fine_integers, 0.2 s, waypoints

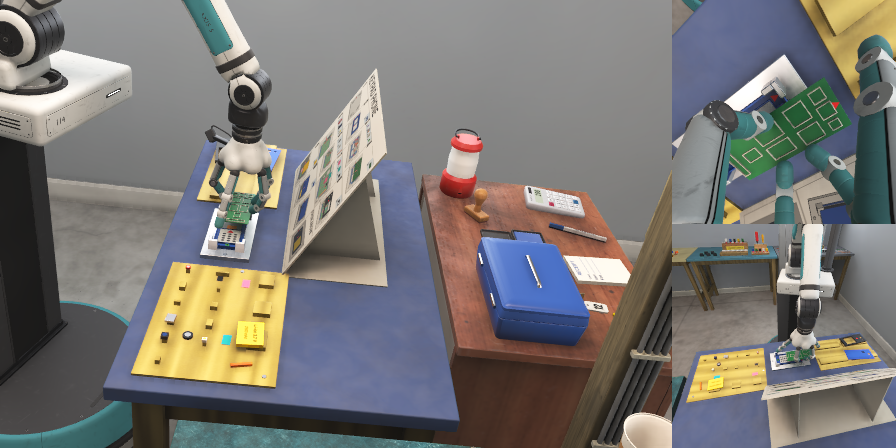R 518 56 53, -1 0 -100, 96 29 -1, 43, tips 0 -30 146, 96 -31 142, 17 24 146, -17 24 146, -100 -33 140. Base. Camera 1024 -1135 786, -21 84 -51, 94 31 12
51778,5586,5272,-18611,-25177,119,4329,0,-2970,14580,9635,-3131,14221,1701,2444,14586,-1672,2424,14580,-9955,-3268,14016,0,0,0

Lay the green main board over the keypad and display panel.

52207,2233,5185,-18529,-25295,250,2863,0,-1663,13996,9604,-3118,14240,1050,1462,14134,-1050,1469,14131,-9980,-3286,14039,-1,-6,0
